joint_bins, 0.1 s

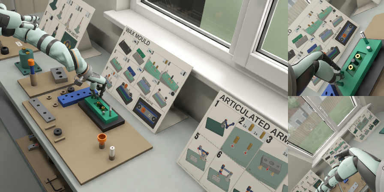R joints 126 51 -66 132 -141 80 -13, 352 100 501, 20 96 -18, 88 -26 -40, 81, tips 13 -10 103, 18 89 104, 3 90 105. L joints 65 62 -70 92 62 -65 84, 600 275 70, 1 0 -100, -99 -12 -1, 5, tips 13 -24 105, 14 -45 106, 6 -37 56. Torso joints 242. Camera 419 -736 827, 28 76 -59, 95 -29 9

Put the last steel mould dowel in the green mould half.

128 128 128 128 128 128 128 255 128 128 128 128 128 128 128 128 128 130 130 129 130 133 127 125 46 128 133 127 127 119 127 128 128 129 128
